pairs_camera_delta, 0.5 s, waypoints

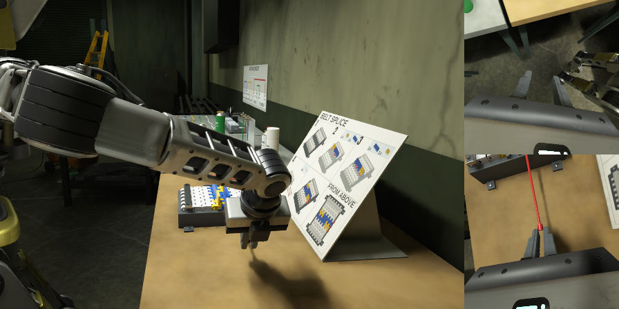R 34 174 663, -10 70 71, 99 -2 16, 9. L -481 -65 1156, 42 91 6, -35 22 -91, 41. Base. Camera 1217, 2 -97 -24

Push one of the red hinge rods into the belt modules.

R: position x=-3 y=-8 z=+23 rotation rx=+0.0 ry=-0.5 rz=-0.1 grip=-9 | base forward=+0 left=+0 turn_left=+0.0
